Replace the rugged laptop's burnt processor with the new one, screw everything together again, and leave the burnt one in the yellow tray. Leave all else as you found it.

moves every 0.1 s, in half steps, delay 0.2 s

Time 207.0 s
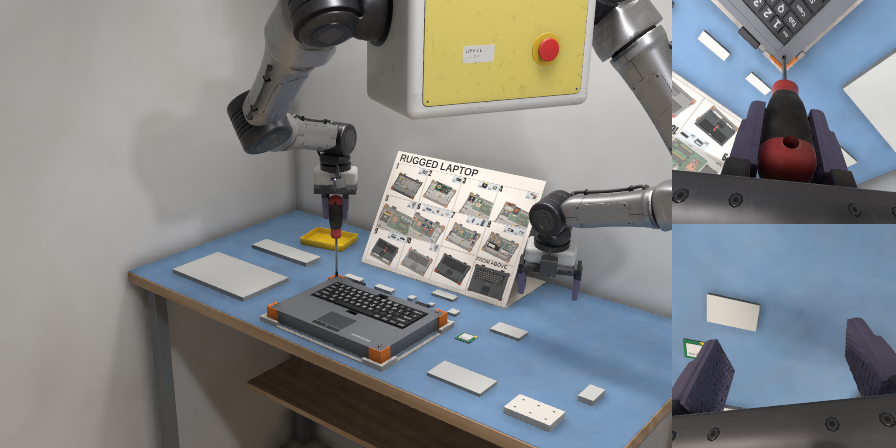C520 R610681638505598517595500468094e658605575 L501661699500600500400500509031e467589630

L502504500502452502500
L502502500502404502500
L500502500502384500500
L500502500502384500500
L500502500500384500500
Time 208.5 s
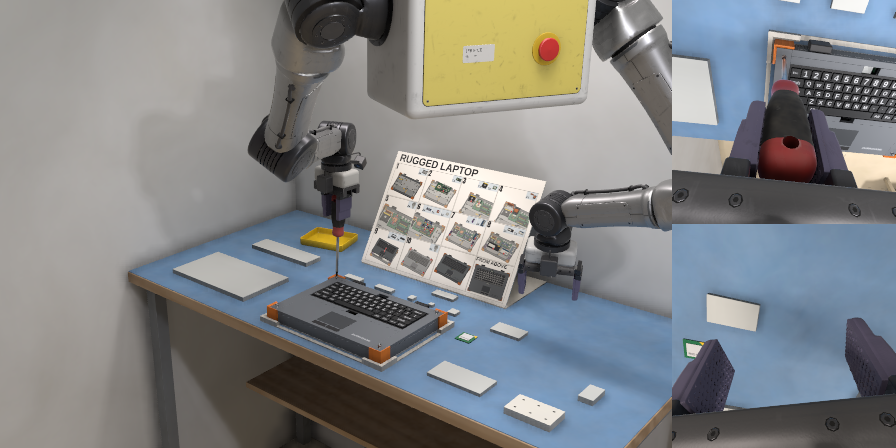C520 R610681638505598517595500468094e658605575 L502661699499600500579501438031e478600623

L498502500502384498500
L498502500502384498500
L500502500500384500500
L500502500500386500500
L500502498502386500500e529508492
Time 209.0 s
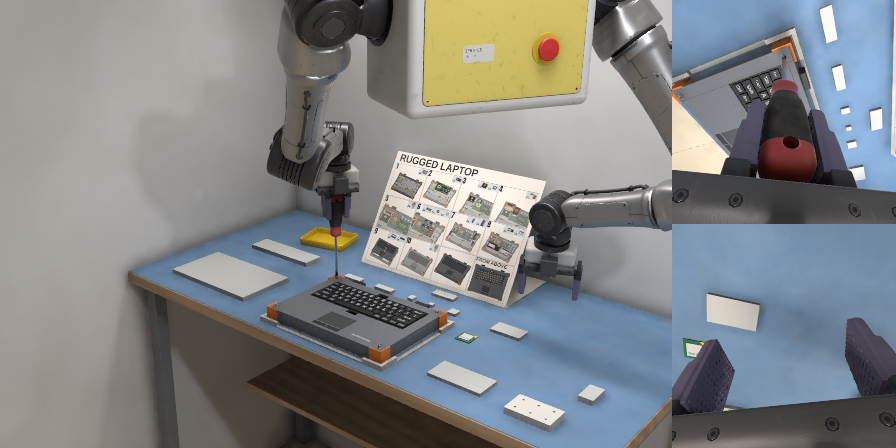C520 R610681638505598517595500468094e658605575 L501661699500600500592500540031e486604620

L500502498502384500500
L500502500500384500500
L500504500500386500500
L500504498502386500500
L500504498502384500500
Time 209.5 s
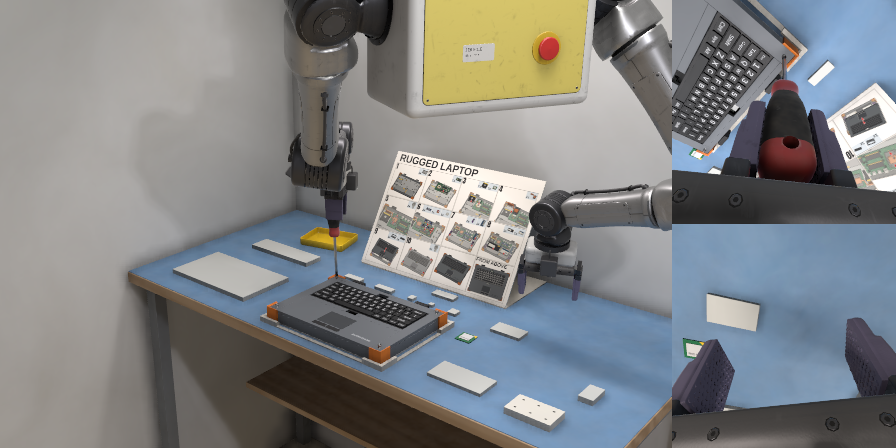C520 R610681638505598517595500468094e658605575 L501661699499600500509500600031e495606619

L502504498500392500500
L502504498500432500500e518502498
hold
hold
L500504500500500500500
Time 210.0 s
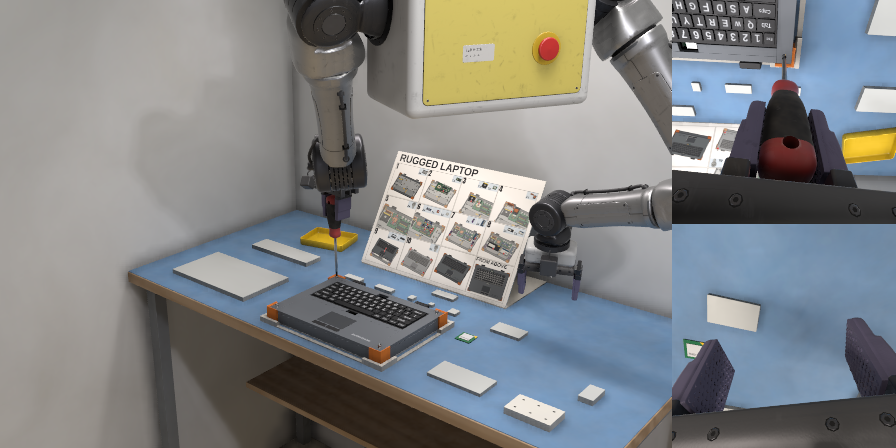C520 R610681638505598517595500468094e658605575 L501661699499600500433499574031e504606618

hold
hold
L500492498500510500500
L497482494500518500500
L484480482500526500500
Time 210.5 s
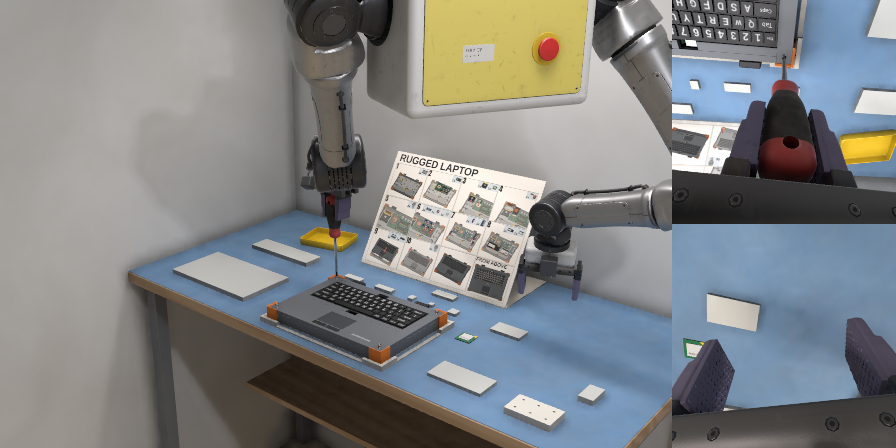C520 R610681638505598517595500468094e658605575 L501661699500600500432500574031e504606618

L465488464500530498500
L446496440500532498500
L435498425500534500500
L425500416500534500500
L421502413498532500500e436530417
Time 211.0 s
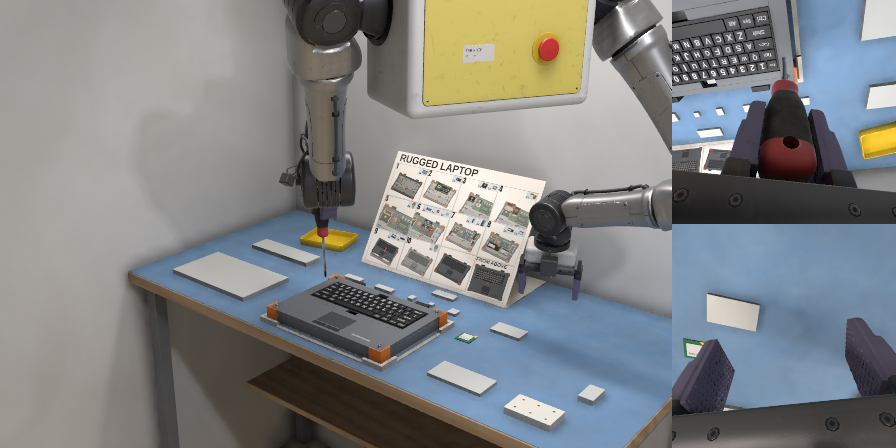C520 R610681638505598517595500468094e658605575 L493658690500600501453500588031e499612610

L421502413498532500500
L428500420500532500500
L442502435500532500500
L456506453500530500500
L475506475500520500500
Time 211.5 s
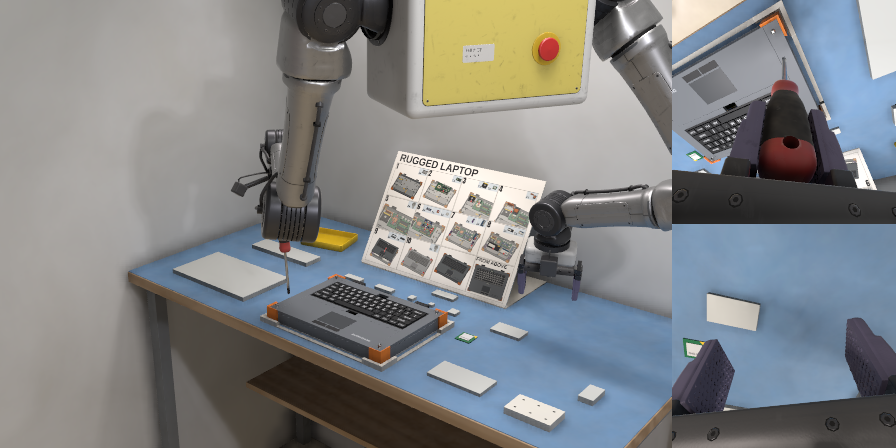C520 R610681638505598517595500468094e658605575 L473658667500600501482499598031e483619588

L491506491
hold
hold
hold
hold
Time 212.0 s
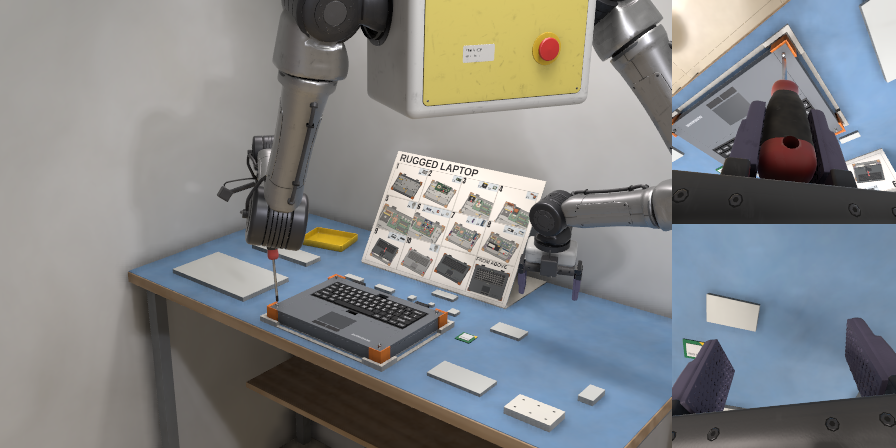C520 R610681638505598517595500468094e658605575 L469659662500600501494499600031e477620581

hold
L500508500
L502514500498502500500
L502512500498510500500
L500506502500524500500
L500504500500560500500
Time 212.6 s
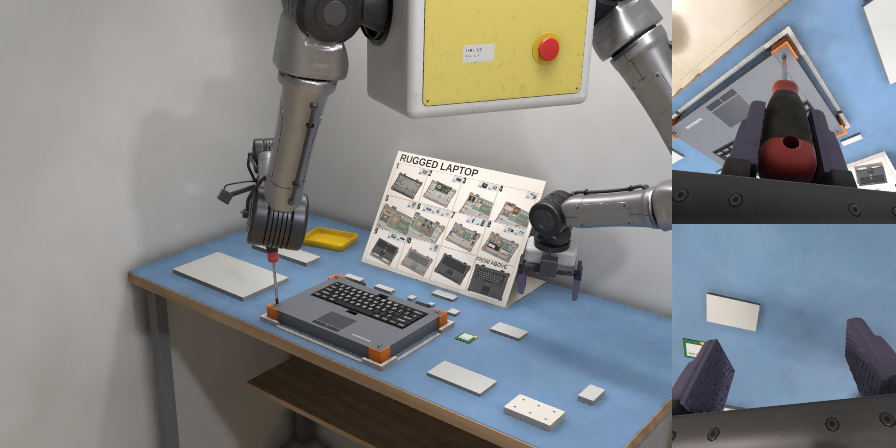C520 R610681638505598517595500468094e658605575 L469661662500600500495500600031e478620581

L502504500500596500500
L502504500500614500500e427476497
L502504500500616500500
L500504500500616498500
L502504500500618500500
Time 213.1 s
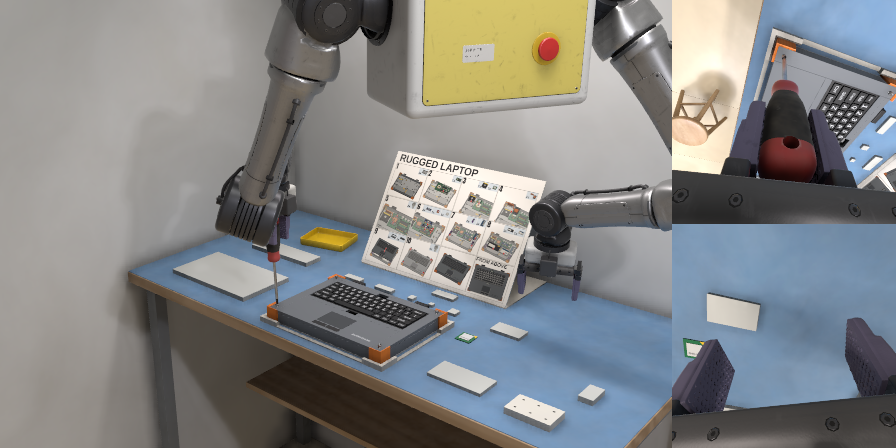C520 R609681638505598517595500468094e658605575 L469661663500600500563501578031e466616581

L502504500500618500500
L502504500500618500500
L502504500500618500500
L502504498502618500500
L502504498502618500500
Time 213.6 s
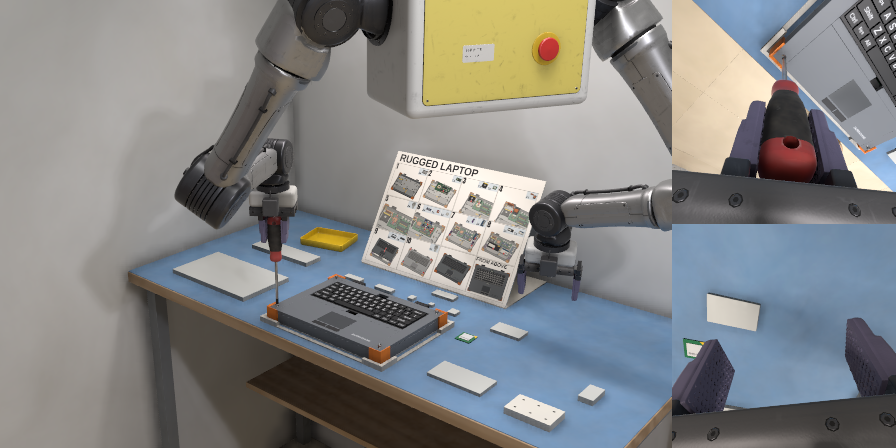C520 R609681638505598517595500468094e658605575 L469661663500600499598500482031e451608584

L502504498500618500500
L502504500500618500500
L502504500500616500500
L500504498500618500500
L500504498500618500500
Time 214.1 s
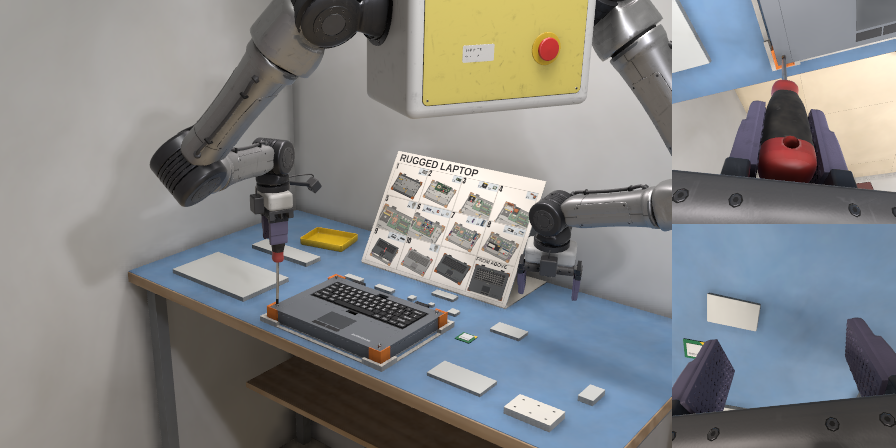C520 R609681638505598517595500468094e658605575 L469661663500600500530500405031e441599588

L500504498500616500500
L502504498500616500500
L500504498500618500500
L500504498502618500500
L500504500502616500500
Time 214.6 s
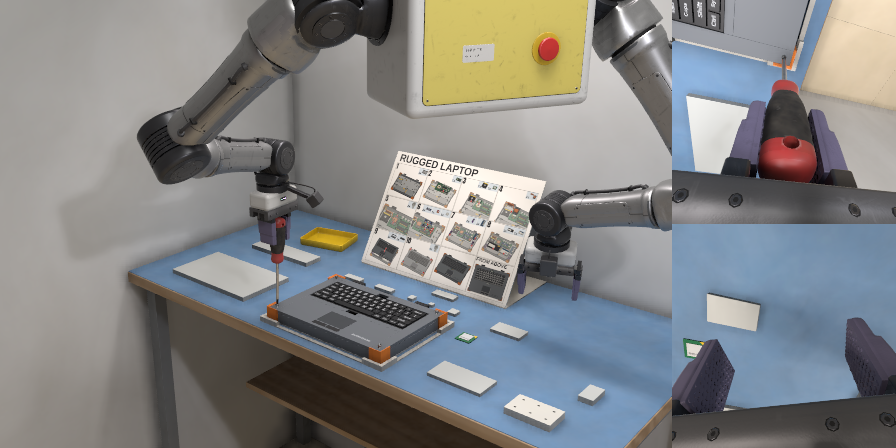C520 R610681638505598517595500468094e658605575 L469661662500600499431500428031e434591593

L500504500500610502500
L500504500500570500500
L500504500502526500500
hold
hold
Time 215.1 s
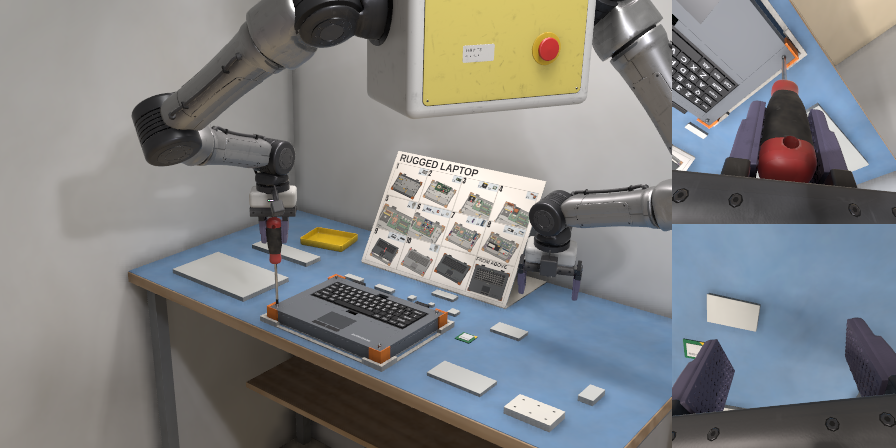C520 R610681638505598517595500468094e658605575 L469661662500600499400500503031e431585597

L502504500502454502500
L502502500502406502500
L502502500502386500500
L500502502502384500500
L500502502500384500500
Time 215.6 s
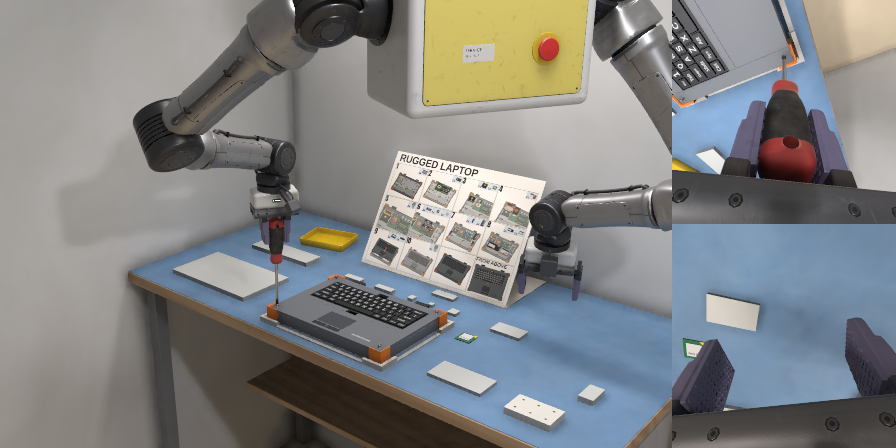C520 R610681638505598517595500468094e658605575 L469661662500600500407499462031e432587596

L500502502500384500500
L500502500502384500500
L500502500502384500500
L500502500502384500500
L500502502500384500500
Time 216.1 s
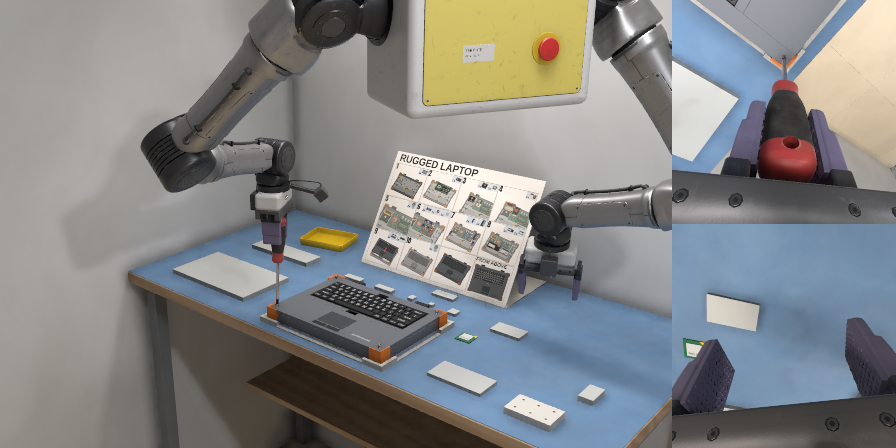C520 R610681638505598517595500468094e658605575 L469661662500600500487500401031e436594591

L500502502500386500500
L500502500500384500500
L500502500502384500500
L500502500502384500500
L500502500500386500500
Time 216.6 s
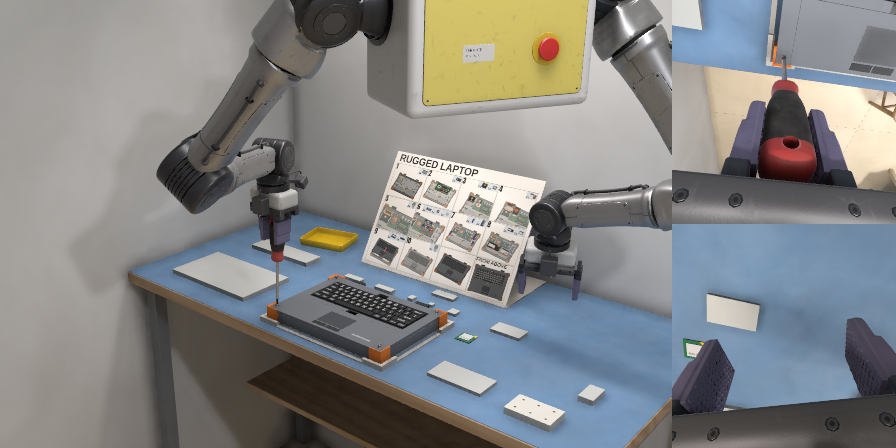C520 R610681638505598517595500468094e658605575 L469661663500600500580500440031e443602586

L500502500500386500500
L500502500502386500500
L500502498502384500500
L500502500502384500500
L500502500500384500500
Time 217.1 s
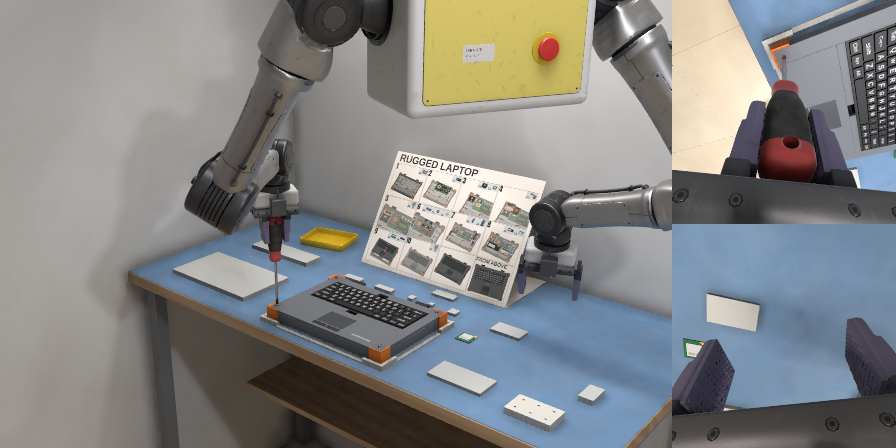C520 R610681638505598517595500468094e658605575 L469661663499600500592501540031e455611583

L500502500500386498500
L500502498502386500500
L502502498502386500500
L502504498502386500500
L500504500502386498500
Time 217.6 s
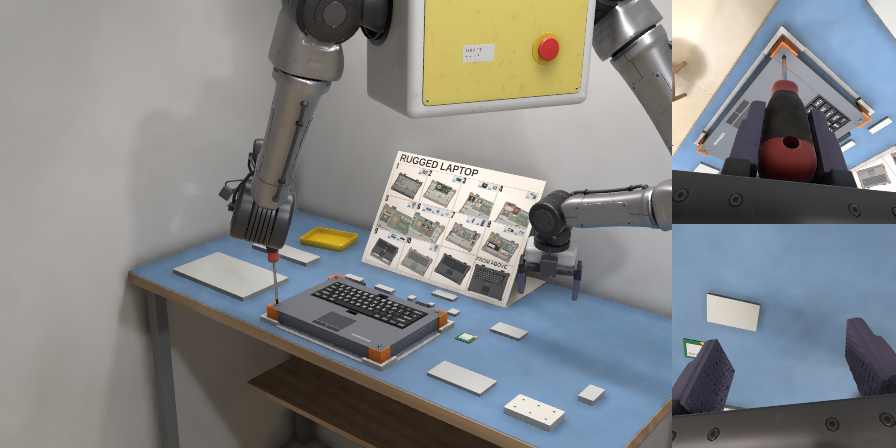C520 R610681638505598517595500468094e658605575 L469661663499600500510500599031e472618581

L502504500500394498500
L502504500500432500500
L502504498500476500500
hold
hold
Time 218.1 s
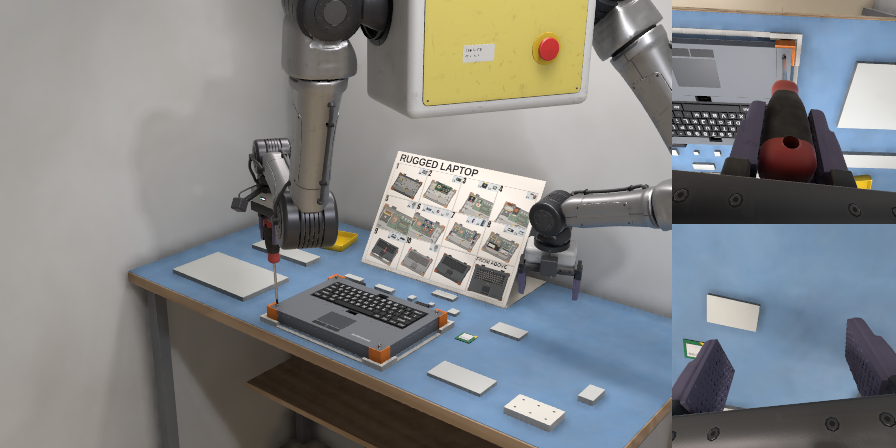C520 R610681638505598517595500468094e658605575 L469661663499600500434500575031e490621584

R488502487502496500500 L502490500500506500500
R473506473504490500500 L502472498500512500500e486500498
R450510452506482499500 L501450488500512500500e485500492
R434514437510478499500 L501440472500508500500e490502481
R424516425512474501500 L504456431e501510443
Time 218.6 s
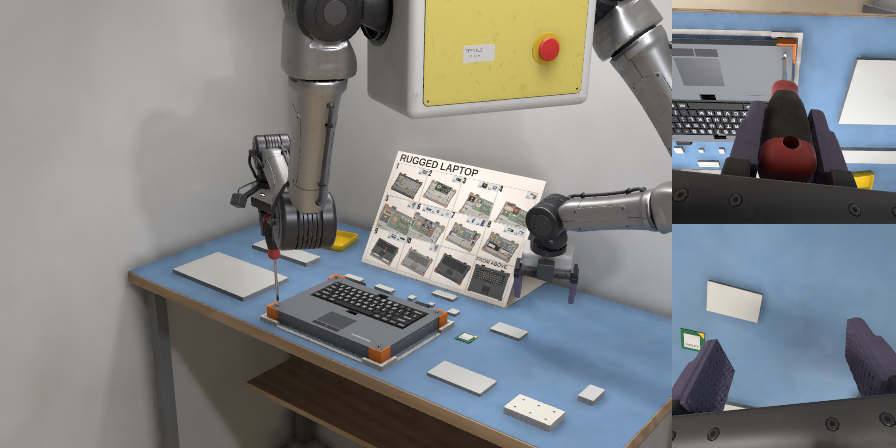C520 R606682634505598519596500473094e657605573 L469657662500600500437500578031e489621583

R419518417512472501500 L505480391e508514402
R417518415512470499500 L508496364e513510374
R417516417512472499500 L506500362e516500369
R420514425512472499500 L504500387e515494389
R427514430512474499500 L504500419e511490420
